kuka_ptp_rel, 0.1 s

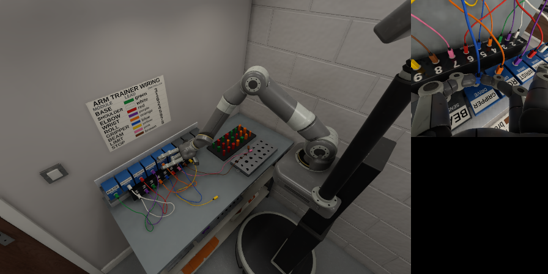R joints -19 50 11 105 -16 -18 -34, 659 377 182, 49 47 -74, -4 86 52, 7, tips 0 -19 157, 30 122 160, 0 11 160, -30 124 157. Torso joints 965. Base. Camera -53 759 1084, 56 -49 -67, -68 -74 -2

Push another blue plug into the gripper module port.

PTP_REL {A1 -0.27, A2 0.59, A3 -0.37, A4 -0.87, A5 0.20, A6 -0.06, A7 -0.11}
GRIP(0.0)
